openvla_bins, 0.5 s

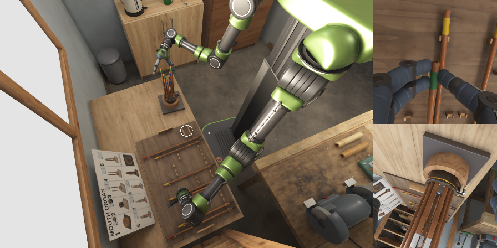R -150 -345 1260, 1 94 35, 82 -21 53, 126, tips 0 -75 146, 12 74 147, -12 74 147. L -24 392 999, -10 37 92, -36 -88 31, 4, tips 0 10 145, 12 -11 146, -12 -11 147. Base. Camera 1911, 0 -45 -90

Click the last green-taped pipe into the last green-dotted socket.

128 128 128 128 128 128 255 128 128 128 128 128 128 128 128 128 112 46 97 101 100 153 0 128 125 126 128 131 126 128 131 127 128 128 128
